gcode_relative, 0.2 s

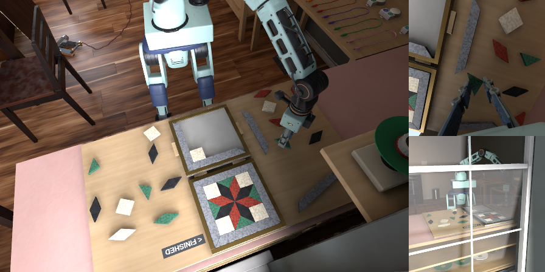R 557 347 81, 1 0 -100, -68 73 0, 33. Base. Camera 960 16 870, -51 5 -86, 16 99 -4

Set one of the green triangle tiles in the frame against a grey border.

G91 G1 X-3.1 Y-37.8 Z1.1 A-0.1 B-0.1 C7.9 S23.1
